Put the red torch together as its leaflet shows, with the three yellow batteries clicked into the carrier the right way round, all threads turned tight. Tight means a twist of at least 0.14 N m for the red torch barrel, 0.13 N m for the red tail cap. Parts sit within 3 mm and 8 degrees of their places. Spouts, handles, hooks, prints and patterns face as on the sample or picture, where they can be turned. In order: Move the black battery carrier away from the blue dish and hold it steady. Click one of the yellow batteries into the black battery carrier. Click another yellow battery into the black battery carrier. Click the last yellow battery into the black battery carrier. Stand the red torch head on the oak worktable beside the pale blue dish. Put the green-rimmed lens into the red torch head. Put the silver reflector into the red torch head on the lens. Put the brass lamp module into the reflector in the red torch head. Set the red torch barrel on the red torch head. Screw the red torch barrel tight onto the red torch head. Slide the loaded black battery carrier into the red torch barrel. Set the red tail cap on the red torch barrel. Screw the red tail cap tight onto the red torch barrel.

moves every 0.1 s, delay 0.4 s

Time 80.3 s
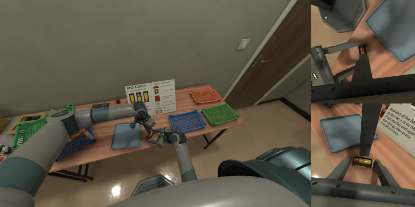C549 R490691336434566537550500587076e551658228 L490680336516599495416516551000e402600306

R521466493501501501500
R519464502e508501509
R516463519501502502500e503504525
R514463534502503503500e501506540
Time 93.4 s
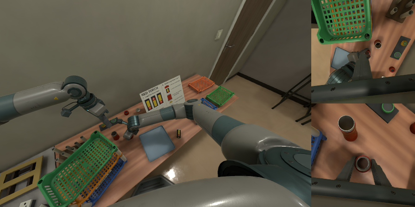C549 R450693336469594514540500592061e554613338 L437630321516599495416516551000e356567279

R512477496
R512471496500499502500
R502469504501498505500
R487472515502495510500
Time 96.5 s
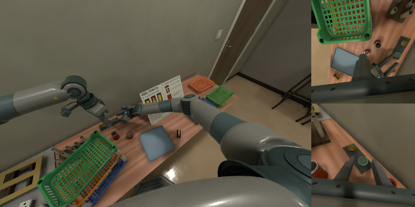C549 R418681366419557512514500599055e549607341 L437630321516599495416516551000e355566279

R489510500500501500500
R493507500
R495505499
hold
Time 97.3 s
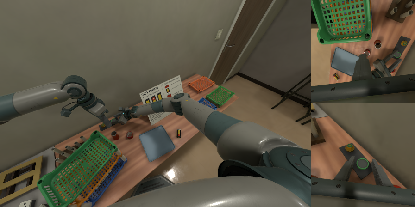C549 R411687367419557512515500599055e536604340 L438630321516599495416516551000e356566279

hold
R502498497501500500460
R502498497501500500460
R502498497500500500460
hold
R501493497
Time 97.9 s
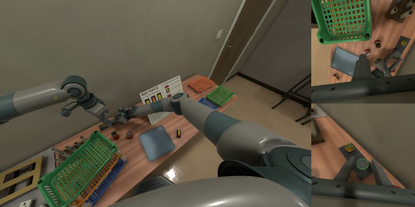C549 R411687368419557512515500599040e536605340 L438630321516599495416516551000e356566279

R501483497
R502469497
R503455496e519492508
R504444496
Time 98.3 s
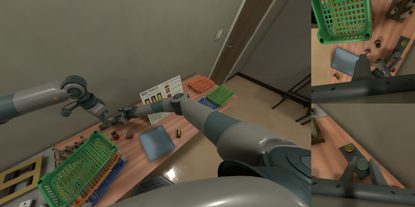C549 R411687368419558512515500599039e536605340 L438630321516599495416516551000e356566279

R505436495500498500500
R509433493500497500500
R512431491500496500500e522460521
R518434487500494500500
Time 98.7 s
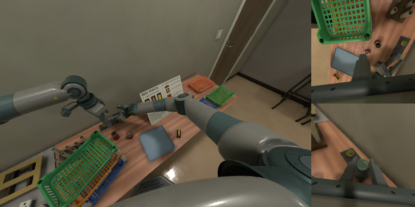C549 R411675367419558513515500599039e543604342 L438630321516599495416516551000e356566279

R525439483500492500500
R535452477500489499500
R547469470499485499500
R556483465499482499500e546460509
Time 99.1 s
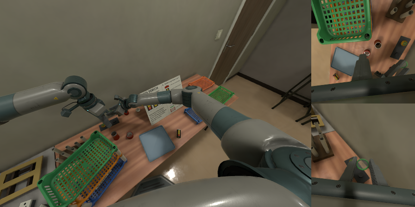C549 R415652365419558510512499599039e552593348 L437630321516599495416517551000e356567279

R561493462499481500500
R562499461499481500500
R561504461499481501500
R555516465499483501500
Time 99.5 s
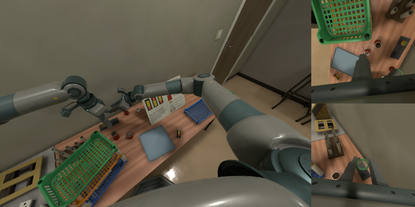C549 R428639357419559498496499600039e566579353 L437630321516599495416517551000e356567279

R545532471499486501500
R533548478499489501500
R523559485500492501500
R515563489500495501500
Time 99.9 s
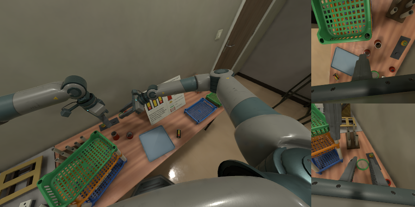C549 R449640345421559481476499597039e583578350 L437630321516599495416516551000e355566279

R510563493
R507556495500498500500
R505545497
R503532498e492519491
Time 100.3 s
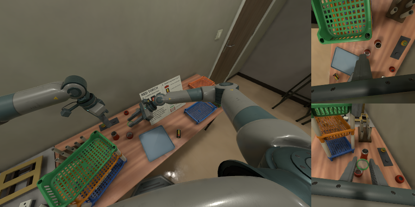C549 R458659339423557471465500594039e590594343 L437630321516599495416516551000e355566279

R502520499
R501511499
hold
R500501499
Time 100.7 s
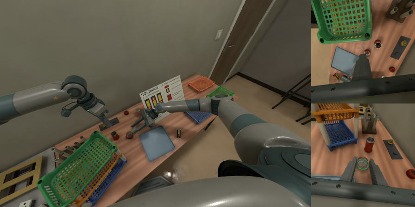C549 R460676338424557470463500593039e588606337 L437630321516599495416516551000e355566279

hold
hold
hold
hold
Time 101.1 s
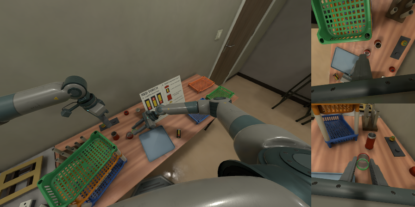C549 R460679338424557470463500593039e587608337 L437630321516599495416516551000e355567279

hold
R500499500
hold
R500499500
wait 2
R493500496
R486502494
R479503491
R477504491
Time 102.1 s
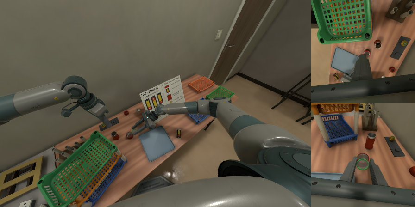C549 R460679338424558470463500593039e587608337 L437630321516599495416516551000e355567279

R480505492
R487506494
R494506496
R498505498
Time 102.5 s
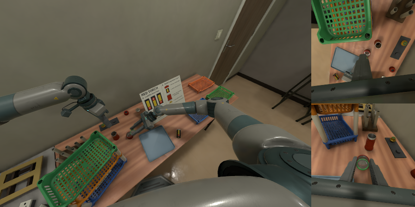C549 R455680336424557470463500593039e582609337 L437630321516599495416516551000e355567279

hold
R500501499
hold
hold
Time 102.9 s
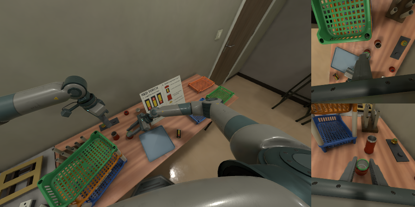C549 R450682335424558470463500593039e578611337 L437630321516599495416516551000e355567279

hold
R501499499500500500512
hold
hold
hold
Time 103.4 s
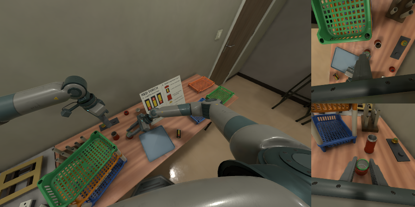C549 R450683335424558470463500593039e578611337 L437630321516599495416516551000e355567279

R502494500
R505486501500501500500
R506479507498505496500
R506478515495512489500
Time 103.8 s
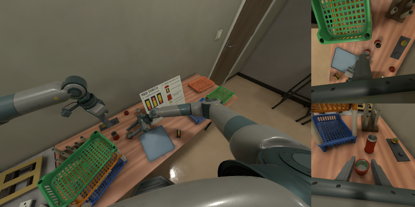C549 R450683335424558470463500593051e578611337 L437630321516599495416516551000e355567279

R505482523493518484488
R503488526492522482500e474433535
R503494526492523482500e467434531
R503496525492523483500e470451521
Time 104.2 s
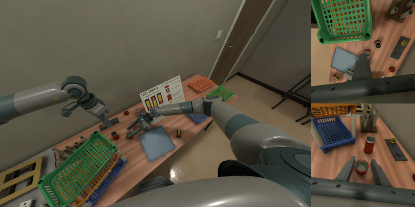C549 R451678337425560473469504595051e579604341 L437630321516599495416516551000e355567279

R504498524493524483500e481478509
R504499524493526484500e488497502
R504500527494529484500
R504501529495531484500
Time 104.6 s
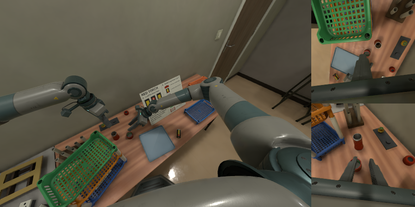C549 R452675346433573485496517599039e571582351 L437630321516599495416516551000e356566279

R503500530496532485500
R503500530498533486500
R503500530499534487500e472499501
R504500530500534488500e471500500
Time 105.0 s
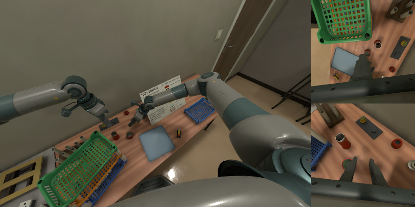C549 R453675355446584498531522593039e566581352 L437630321516599495416516551000e355567279

R504500530501535489500e468501499
R505501529502535490500e467502498
R505500529504535491500e465503497
R505500529506535493500e464503496
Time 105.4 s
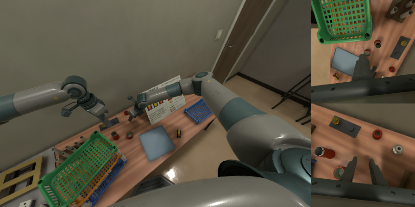C549 R454676366463592514567516573039e558581353 L437630321516599495416516551000e355567279

R505500529507534494500
R505501529508534495500
R505501529510534495500
R505502529511534496500e457506488
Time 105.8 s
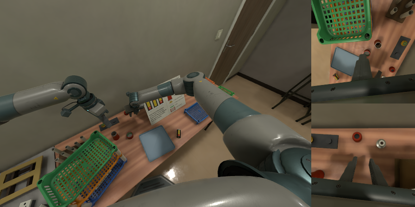C549 R456676376482594529592506539039e547581352 L437630321516599495416516551000e356566279

R505502528513533497500e455507486
R505504527514531498500e457510483
R504507523513528499500
R504507518511521499500
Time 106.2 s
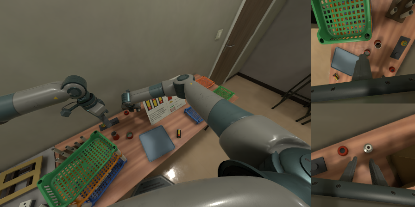C549 R457677386502591541600498500039e534583349 L437630321516599495416516551000e356566279

R503506512508514500500
R503503506505508500500
R502501502
hold
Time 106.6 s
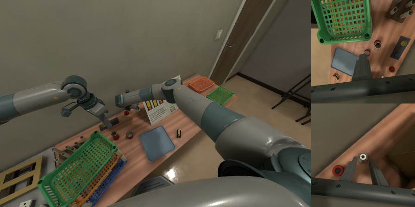C549 R458679395519584550594499466039e521587343 L438630321516599495416516551000e356566279

R501499500501500500500
hold
hold
R503505502
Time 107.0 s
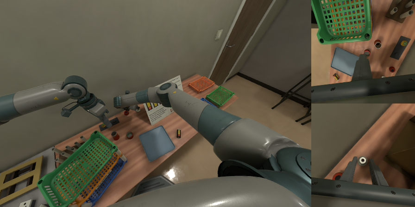C549 R458680397523582552592500460039e518589341 L438630321516599495416516551000e356567279

R505511505
R506515507
R505516507
R504514506500499500500
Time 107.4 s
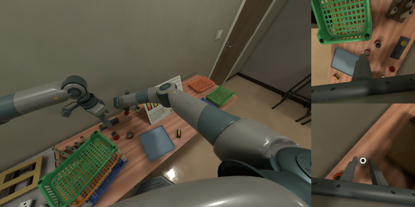C549 R458681397523582553592500460039e518589341 L438630321516599495416516551000e356567279

R504512506
R503509504
R503506503
R502503501
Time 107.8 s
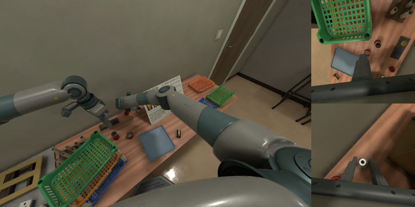C549 R460687400523582553592500460039e516593339 L438630321516599495416516551000e356566279

hold
hold
hold
hold
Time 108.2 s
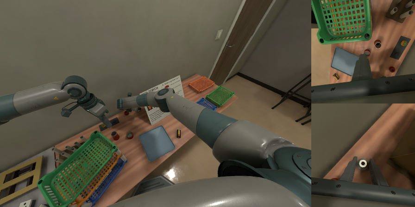C549 R460689401523582553592500460039e516595338 L438630321516599495416516551000e356566279

hold
R502498499
R503498499
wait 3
R501499499500500500461
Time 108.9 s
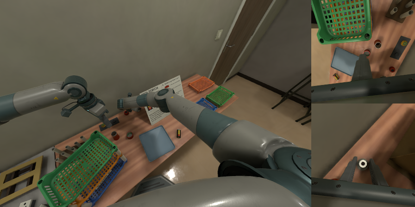C549 R461689401523582553592500460039e516595338 L438630321516599495416516551000e356566279

hold
hold
hold
R501497499
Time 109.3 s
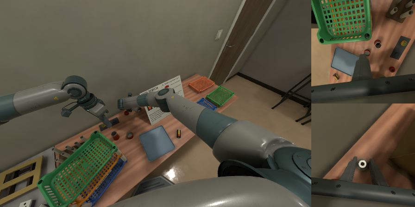C549 R461689402523582553592500460031e516595338 L438630321516599495416516551000e356566279

R501489499
R502479498499499500500
R502470495498496500500
R502467490496492500500
R502468484493487499500
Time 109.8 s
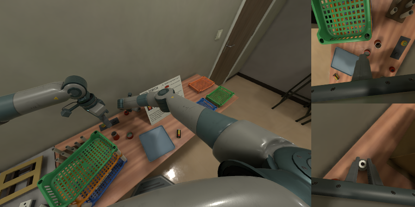C549 R461689401523582553592500461024e516594338 L438630321516599495416516551000e356567279

R502474477491481498500
R502481472489476498500
R502486469489473498500
R502491466489471499500
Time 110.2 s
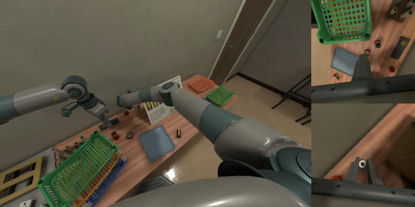C549 R461677398517584551596498471024e524587344 L438630321516599495416516551000e356566279

R502494465489469500500e532485511
R502497463490467500500
R502497463491465501500
R502499460492464502500
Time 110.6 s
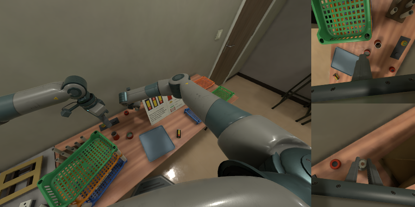C549 R461673389506589545600494499024e535580350 L438630321516599495416516551000e356567279

R502498460493463503500
R502499459495462504500
R502500459496462505500e531494503
R502501458498462507500e529494502
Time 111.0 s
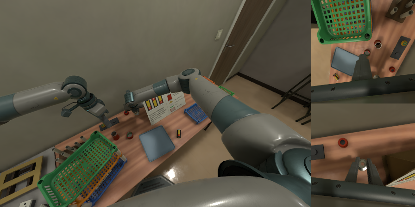C549 R461673376490593534592496539024e547576353 L437630321516599495416516551000e356567279

R502500458499462508500
R502501458501463509500
R502502459502463510500
R502503458503463511500e521499499
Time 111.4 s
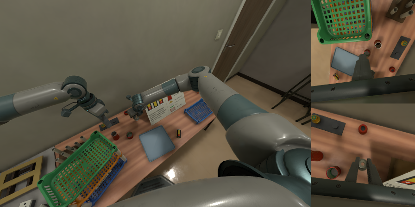C549 R462673361470593520561503579024e557574354 L437630321516599495416516551000e355567279

R502505459504465512500e517499499
R502506464505469512500
R502507469505475510500
R502506478504482507500
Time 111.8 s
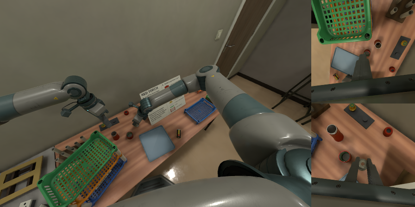C549 R462674349455589507526506596024e566574354 L437630321516599495416516551000e355567279

R502505486502489505500
R501503492501494503500
R501501496
hold
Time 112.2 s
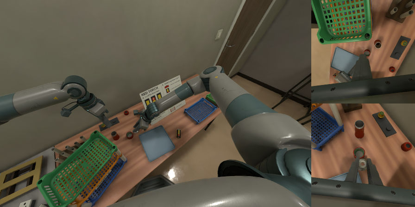C549 R462676338444583496494501600024e571575353 L437630321516599495416516551000e355566279

hold
hold
hold
hold
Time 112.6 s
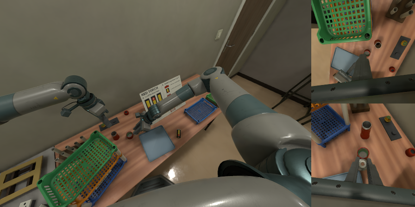C549 R462677336443582493489500599024e571575353 L437630321516599495416516551000e355566279

R500500499
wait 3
R492500498
R483501496
R474503495e471505501
R470503495
R473505496
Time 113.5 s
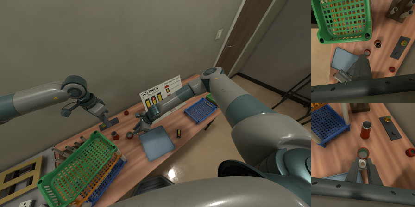C549 R462677336443582493489500599024e571576353 L437630321516599495416516551000e355566279

R480506496501500500500
R489509497
R496511498
R500510499500500500500
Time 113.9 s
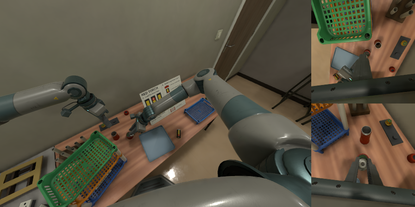C549 R452679335443582493489500599024e562578353 L437630321516599495416516551000e356567279

R501508500
R501504499
hold
hold
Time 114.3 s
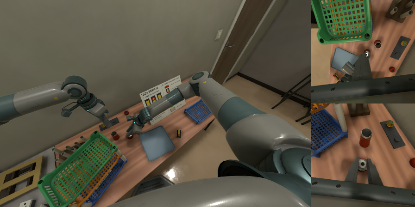C549 R449682335443582494489500599024e558582352 L437630321516599495416516551000e355567279

hold
R501499499500500500511
hold
hold
hold
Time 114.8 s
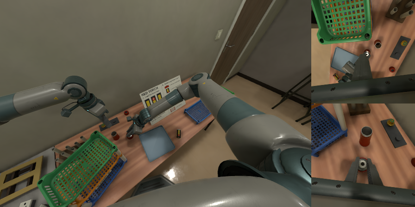C549 R449684335443582494489500599024e558583352 L437630321516599495416516551000e355567279

R502495499
R505486499e502486504
R503476501500501501500
R498467503500501502500
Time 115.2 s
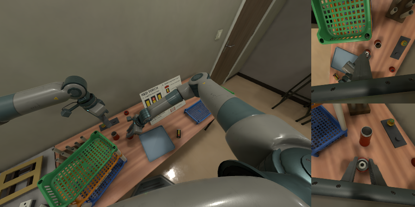C549 R449684335443582493489500599035e558582352 L437630321516599495416516551000e355567279

R485466507500503504500
R470471512501505506500
R457480517501507508500e482511497
R450488520501508510500e477521494
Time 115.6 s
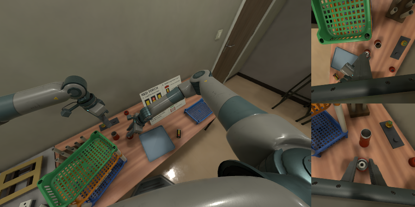C549 R450677335442581494489500599035e560578353 L437630321516599495416516551000e355567279

R449494520501508511500e476526492
R451498519501508511500e476530490
R452501519501508511500e475534487
R452503519500508511500e474535485
